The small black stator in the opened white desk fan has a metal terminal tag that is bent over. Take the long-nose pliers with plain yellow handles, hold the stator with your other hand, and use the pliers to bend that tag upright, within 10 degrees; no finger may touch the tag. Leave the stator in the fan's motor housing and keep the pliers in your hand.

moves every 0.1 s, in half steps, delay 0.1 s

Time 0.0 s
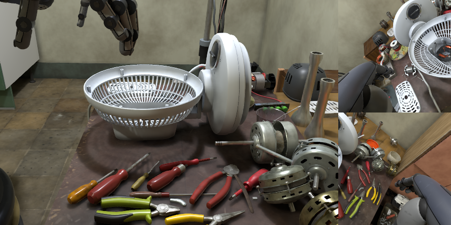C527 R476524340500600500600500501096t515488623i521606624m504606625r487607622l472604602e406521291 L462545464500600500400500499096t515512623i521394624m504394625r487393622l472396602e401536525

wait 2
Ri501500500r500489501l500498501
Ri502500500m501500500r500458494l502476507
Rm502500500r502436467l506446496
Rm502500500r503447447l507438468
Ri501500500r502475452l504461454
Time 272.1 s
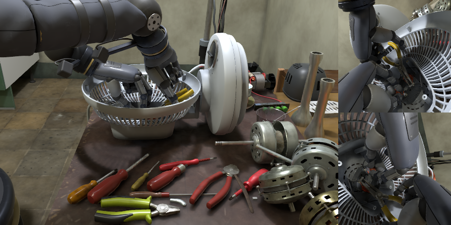C527 R507579418547587487483523596037t515511625i515583626m507544574r490540566l478539559e432525350 L486587424532595503406533493003t517460622i524443624m506440624r490459561l479459555e424529496

R505498502497502497500
R505498502495502498500
R506500504494502496500
R506500504495502498500
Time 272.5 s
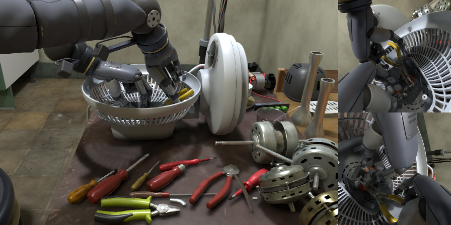C527 R508578418549586484485526595041t515509625i515585626m507544574r490540566l478539559e433523352 L486587424532595503406533493003t517460622i524443624m506440624r490459561l479459555e424529496

R507500501495502498500
R507498501497500497500
R506498504497498497500
R506498504
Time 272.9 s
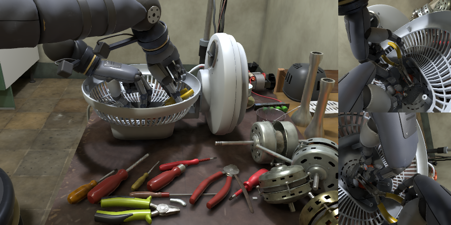C527 R509577419551584481487530595041t515509625i515585626m507544574r490540566l478539559e433522354 L486587424532595503406533493003t517460622i524443624m506440624r490459561l479459555e424529496

R508498503497498499500
R507498501497498499500
R507498501496498500500
R505500502
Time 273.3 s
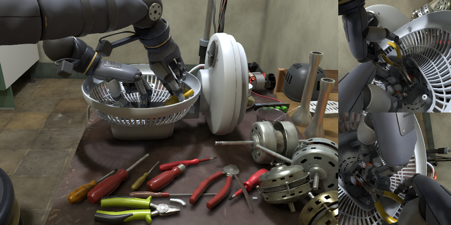C527 R510576419552583480486532594041t515509625i515585626m507544574r490540566l478539559e433522356 L486587424532595503406533493003t517460622i524443624m506440624r490459561l479459555e424529496

R503500503498498501500
hold
hold
hold
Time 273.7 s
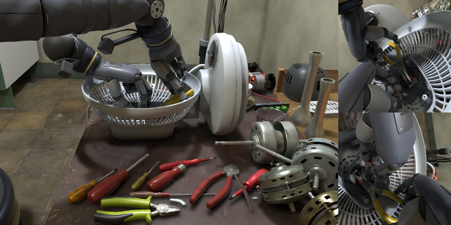C527 R511576419552583479485533593041t515509625i515585626m507544574r490540566l478539559e433521357 L486587424532595503406533493003t517460622i524443624m506440624r490459561l479459555e424529496

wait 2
R503502501497500499500
R503502501497502499500
R503500501496502500500
R503500501
R503500501498502501500
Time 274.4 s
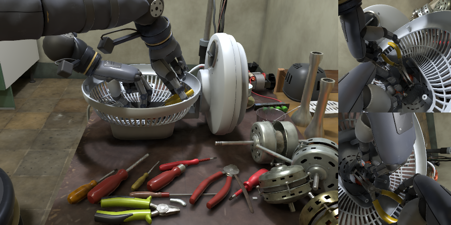C527 R511575419552582477486535592041t515509625i515585626m507544574r490540566l478539559e433521358 L486587424532595503406533493003t517460622i524443624m506440624r490459561l479459555e424529496

hold
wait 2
Rt500505500i500496500
hold
Ri500496500
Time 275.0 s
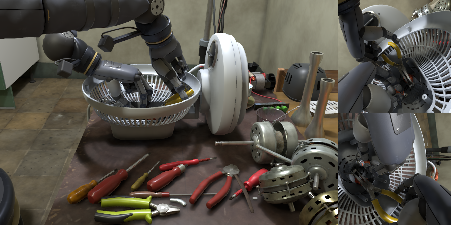C527 R511575419552582476486536592037t515511624i515583626m507544574r490540566l478539559e433520359 L486587424532595503406533493003t517460622i524443624m506440624r490459561l479459555e424529496

Rt500500499i500499500
Rt500503500i500496500m500500499r500500498l501501499
Rm500500497r500500497l501501498
Rt500504500i500495500l501500497
Rt500504500m500500497r500500497l500500498
Rm500500497r500501498l500500498
Rr500501498
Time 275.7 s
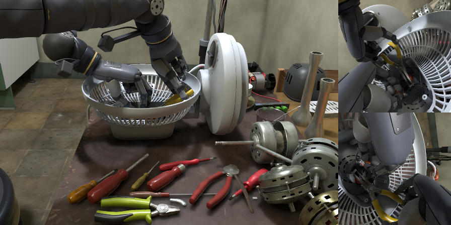C527 R511575419552582476486536592036t515512624i515582626m507544570r490540562l479539556e433520359 L486587424532595503406533493003t517460622i524443624m506440624r490459561l479459555e424529496

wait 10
Rt500508499i501491499
Rt500515498i501485498m500500498r500501498l500501498
Rt501518498i502482498m500500497r500501497
Rt501519498i502481498l501501498
Rm500500497r500501497l500501498
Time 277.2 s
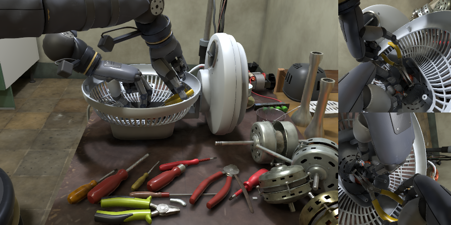C527 R511575419552582476486536592035t515513624i515581625m507544566r490542559l478540554e433520359 L486587424532595503406533493003t517460622i524443624m506440624r490459561l479459555e424529496

Ri501481497l500501498
Rm500501498 L499520503
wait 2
Rt502528494i503472494
Rt502536491i504465491
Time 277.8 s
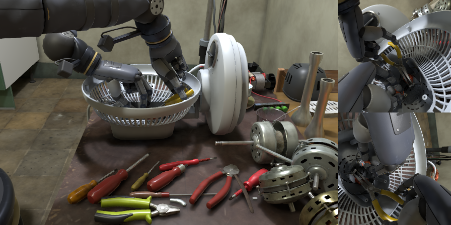C527 R511575419552582476486536592035t515513625i515581625m507545563r490542557l478542552e433520359 L486587424532595503406533493003t517460622i524443624m506440624r490459561l479459555e424529496

Rt502537490i504464490r499501499
Ri504463490m500500499
Ri504463489l500500499
R501504502500500500500
R501504502498500501500
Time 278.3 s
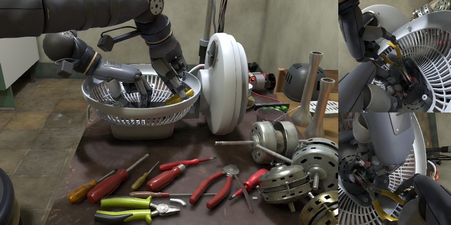C527 R511575419552582476487536592033t515514624i516581626m507545563r490543556l478542551e433520359 L486587424532595503406533493003t517460622i524443624m506440624r490459561l479459555e424529496

R500504500498500501500
R498504501
R498504501498500501500
hold
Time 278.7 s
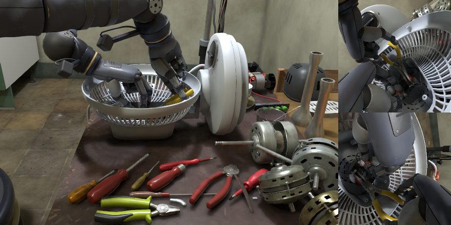C527 R510575420552581474488538592031t515516624i516579625m507545563r489543556l478542551e433520359 L486587424532595503406533493003t517460622i524443624m506440624r490459561l479459555e424529496

R501506497498500501500
R504510494
Rt502526494i503473493
R504510494501500502500t502515496i501486496m500500501r500500501l501500501
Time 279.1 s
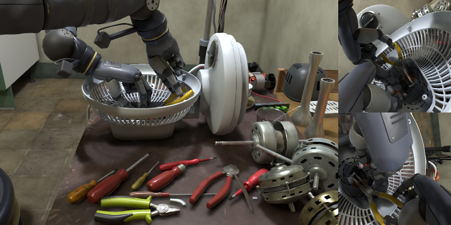C527 R510575420552581472488539591000t516541618i518552618m507545563r489543556l478542551e433520359 L486587424532595503406533493003t517460622i524443624m506441624r490459561l479459555e424529496

Rt501511497i500491498 L497522503
Rt499489505i497512506m500499512r501497510l501497509 L497520503
R502502499t499492505i498509505
Rt500494504i499507504r500498508
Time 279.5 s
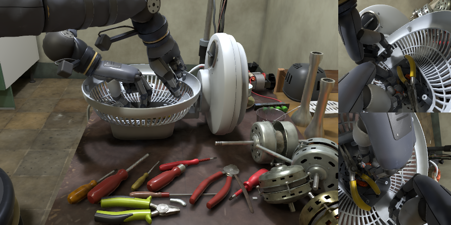C527 R510576420552581473488538592000t515539621i516556623m507543569r490541561l479539555e433520359 L486587424532595503406533493003t517460622i524443624m506441623r490459561l479459555e424529496

Rt500502501i500499501l500500502
Rt500505500i500496500
Rt500505500i500496500
Ri500496500
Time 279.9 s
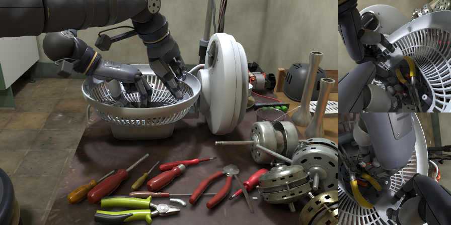C527 R510576419552581473488538592000t515538624i516558625m507544574r490540566l478539560e433520359 L486587424532595503406533493003t517460622i524443624m506441623r490459561l479459555e424529496

Rt500503500i501496500
Ri500497500
R500504500501502502500t500491500i499507500
R500504500500506504500
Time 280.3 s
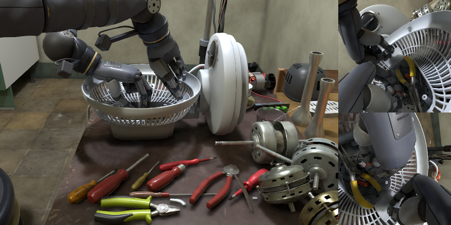C527 R510576419552581473488538592000t515541624i516555626m507544575r490540566l478539560e433520359 L486587424532595503406533493003t517460622i524443624m506441623r490459561l479459555e424529496

R497504497501510508500
R493504494503516512500
R492506491503518516500
R490506491503520518500
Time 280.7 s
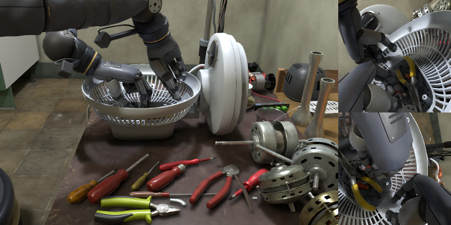C527 R508576418544585470494536593007t515531624i515562625m507544575r490540566l478539560e433520360 L486587424532595503406533493003t517460622i524443624m506441623r490459561l479459555e424529496

R491504493503520516500
R490506491503520516500
R490506491503520516500
R490506491503520516500
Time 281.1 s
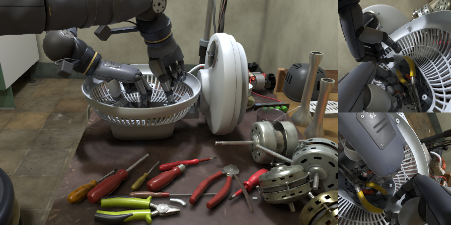C527 R505577416528590466503534594007t515531624i515562625m507544575r490540566l478539560e433520361 L486587424532595503406533493003t517460622i524443624m506441623r490459561l479459555e424529496

R490504491503520516500
R490506491503520516500
R492506491503520516500
R492506491503520516500
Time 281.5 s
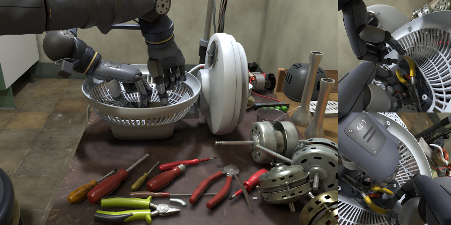C527 R502578414512593465513533593007t515531624i515562625m507544575r490540566l478539560e433520363 L486587424532595503406533493003t517460622i524443624m506441623r490459561l479459555e424529496

R492508491504518516500
R492510491504516514500
R493514490502512510500
R496520491501506506500
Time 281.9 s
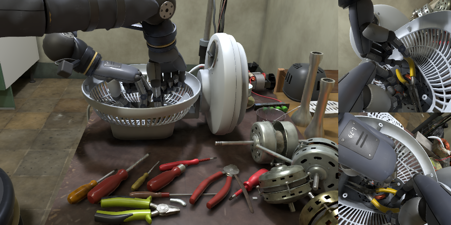C527 R499579412498594467522533592007t515531624i515562625m507544575r490540566l478539560e432521363 L486587424532595503406533493003t517460622i524443624m506441623r490459561l479459555e424529496

R499524492
R500522496
R503516497
R503510497
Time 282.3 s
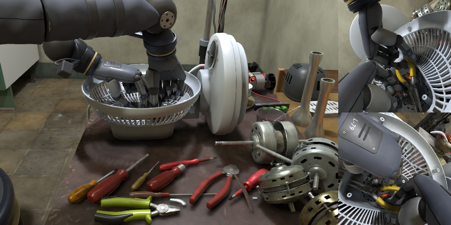C527 R498583411496594467523533592007t515531624i515562625m507544575r490540566l478539560e432523362 L486587424532595503406533493003t517460622i524443624m506441623r490459561l479459555e424529496

hold
Rt500504500i501495500
hold
Ri501495500
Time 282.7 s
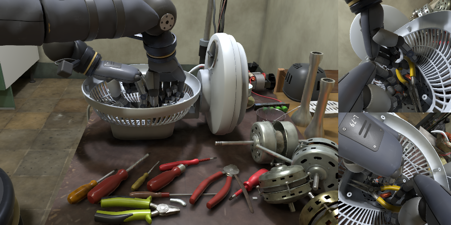C527 R499583411496594467523533592005t516532624i516559626m507544575r490540566l478539560e432523362 L486587424533594503406533493003t517460622i524443624m506441624r490459561l479459555e424529496

Rt499505500i500496500
Rt500506500i499500500
hold
Rt499508499
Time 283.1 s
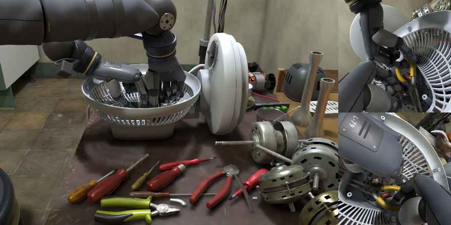C527 R499583411496594467523533592003t516533625i516558626m507544575r490540566l478539560e432523362 L486587424533594503406533493003t517460622i524443624m506441624r490459561l479459555e424529496

Rt499509499
Rt500507498i501495499
Rt501512496i502488496m500500497r500500498l501501498
Rt501518493i503482493r500500497
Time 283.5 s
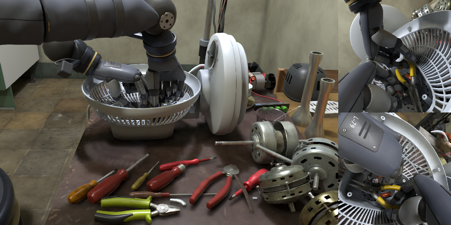C527 R499583411496594467523533592000t515536625i516558626m507544574r490540566l479539559e432523362 L486587424533594503406533493003t517460622i524443624m506441624r490459561l479459555e424529496

Rt501520493i503481493m500500497l501500497
Rt502519493m500500497r500500497l501500497
Rm500500497r500500497
Rm500500497l500500498
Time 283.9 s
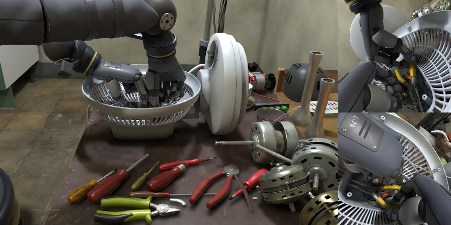C527 R499583411496594467523533592000t515536625i516557626m507544570r490540562l479539556e432523362 L486587424533594503406533493003t517460622i524443624m506441624r490459561l479459555e424529496

Ri503483493m500500497r500500497l500500498
hold
Rm500500497r500501497l500501498
hold
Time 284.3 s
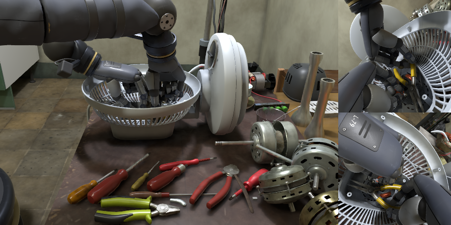C527 R499583411496594467523533592000t515537625i516556625m507544567r490540559l479540554e432523362 L486587424533594503406533493003t517460622i524443624m506441624r490459561l479459555e424529496

Rm500500497r500501498l500501498
hold
Rt501513496i502488496
R502506499t500504499i500497499m500500501l500500501
R500502500t500499500i500501500r500500501
